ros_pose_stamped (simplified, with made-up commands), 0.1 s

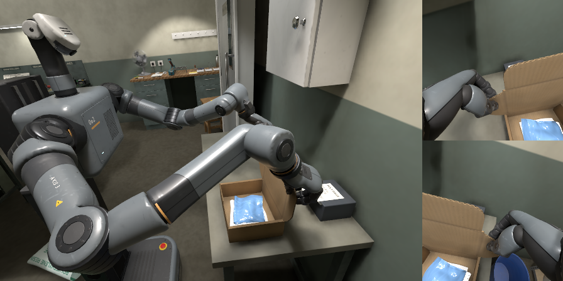R 692 -283 208, -4 36 -93, 97 -21 -12, 0, tips 16 39 124, 24 52 125, 6 54 124, -13 55 121. L 691 -45 205, -7 -38 -92, -96 -21 16, 0, tips 16 -40 123, 24 -53 124, 6 -55 124, -13 -40 62. Base. Camera 469 -660 589, 4 88 -47, 99 -9 -8
right_pose: {position: {x: 0.6924, y: -0.2829, z: 0.2084}, orientation: {x: -0.772, y: -0.608, z: -0.098, w: 0.158}}
right_gripper: {position: 0.0000}
right_thumb: {thumb_x: 0.0157, thumb_y: 0.0392, thumb_z: 0.1237}
right_index: {index_x: 0.0239, index_y: 0.0523, index_z: 0.1250}
right_middle: {middle_x: 0.0056, middle_y: 0.0544, middle_z: 0.1241}
right_ring: {ring_x: -0.0133, ring_y: 0.0553, ring_z: 0.1208}
left_pose: {position: {x: 0.6912, y: -0.0452, z: 0.2052}, orientation: {x: 0.773, y: -0.604, z: 0.089, w: 0.175}}
left_gripper: {position: 0.0000}
left_thumb: {thumb_x: 0.0155, thumb_y: -0.0398, thumb_z: 0.1230}
left_index: {index_x: 0.0240, index_y: -0.0528, index_z: 0.1241}
left_middle: {middle_x: 0.0056, middle_y: -0.0547, middle_z: 0.1243}
left_ring: {ring_x: -0.0132, ring_y: -0.0403, ring_z: 0.0619}
base: {forward: 0.0000, left: 0.0000, turn_left: 0.000}

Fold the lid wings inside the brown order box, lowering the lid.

right_pose: {position: {x: 0.6884, y: -0.2804, z: 0.2082}, orientation: {x: -0.818, y: -0.544, z: -0.102, w: 0.161}}
right_thumb: {thumb_x: 0.0203, thumb_y: 0.0660, thumb_z: 0.1121}
right_index: {index_x: 0.0230, index_y: 0.0367, index_z: 0.1183}
right_middle: {middle_x: 0.0056, middle_y: 0.0477, middle_z: 0.1213}
right_ring: {ring_x: -0.0132, ring_y: 0.0513, ring_z: 0.1192}
left_pose: {position: {x: 0.6871, y: -0.0474, z: 0.2050}, orientation: {x: 0.818, y: -0.537, z: 0.092, w: 0.187}}
left_thumb: {thumb_x: 0.0196, thumb_y: -0.0637, thumb_z: 0.1120}
left_index: {index_x: 0.0231, index_y: -0.0415, index_z: 0.1191}
left_middle: {middle_x: 0.0056, middle_y: -0.0424, middle_z: 0.1179}
left_ring: {ring_x: -0.0132, ring_y: -0.0403, ring_z: 0.0602}
